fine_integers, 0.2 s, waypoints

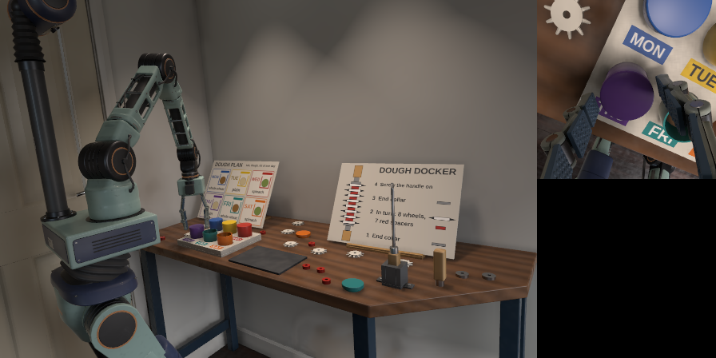R 406 248 77, 0 0 -100, 77 -64 0, 69. Base. Camera -298 -1020 472, 65 74 -17, 74 -66 -8
40562,24788,7749,-28468,-13268,-66,6916,0,0,0

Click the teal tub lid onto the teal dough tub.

40562,24788,8549,-28483,-13277,-93,6916,-1,-3,-1
